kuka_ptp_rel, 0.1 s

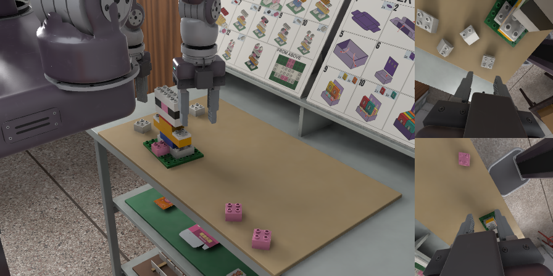R joints -23 19 53 96 1 16 135, 329 -74 161, -6 -2 -100, -92 38 4, 48. L joints 5 20 78 71 -2 10 -74, 349 218 81, 0 1 -100, -95 -32 0, 48. Torso joints 832. Base. Camera -222 -811 639, 53 68 -50, 79 -62 -1

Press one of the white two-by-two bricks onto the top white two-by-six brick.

R: PTP_REL {A1 4.01, A2 1.27, A3 0.43, A4 -0.20, A5 -0.13, A6 0.23, A7 -1.38}
L: PTP_REL {A1 -0.99, A2 1.77, A3 -0.10, A4 -1.25, A5 1.15, A6 -0.31, A7 -0.76}
